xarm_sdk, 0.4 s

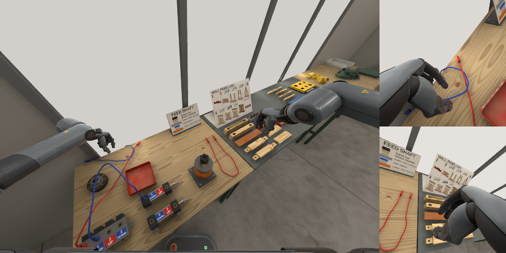R 503 -309 350, 0 0 -100, 100 0 0, 27, tips 17 25 124, 25 68 124, 6 69 125, -15 69 121. L 534 439 165, -28 -18 -94, -94 -13 31, 13, tips 17 -26 124, 25 -67 125, 6 -44 75, -13 -40 67. Base. Camera 132 -1 748, 70 0 -71, 0 -100 0
right.set_servo_cartesian([503.1, -308.9, 350.4, 180.0, 0.2, 90.0])
right.set_gripper_position(243)
right.move_thumb(16.8, 24.7, 123.8)
right.move_index(25.5, 68.4, 124.4)
right.move_middle(5.6, 68.7, 124.8)
right.move_ring(-14.6, 69.1, 121.2)
left.set_servo_cartesian([533.8, 439.3, 165.3, 162.0, -7.8, -79.4])
left.set_gripper_position(119)
left.move_thumb(17.0, -25.6, 123.7)
left.move_index(25.3, -67.0, 124.9)
left.move_middle(5.6, -44.0, 75.3)
left.move_ring(-13.1, -40.4, 66.6)
base.move(0.0, 0.0, 0.0)

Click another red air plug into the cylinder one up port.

right.set_servo_cartesian([502.7, -308.2, 350.8, 180.0, 0.2, 90.0])
right.move_thumb(17.1, 24.7, 123.1)
right.move_index(25.3, 68.6, 124.4)
right.move_middle(5.6, 68.7, 125.0)
right.move_ring(-14.9, 69.4, 121.2)
left.set_servo_cartesian([553.5, 437.7, 84.3, 156.6, -14.1, -61.5])
left.set_gripper_position(118)
left.move_thumb(17.0, -25.8, 123.8)
left.move_index(25.4, -67.2, 124.9)
left.move_middle(5.6, -44.0, 75.4)
left.move_ring(-13.3, -40.0, 66.2)
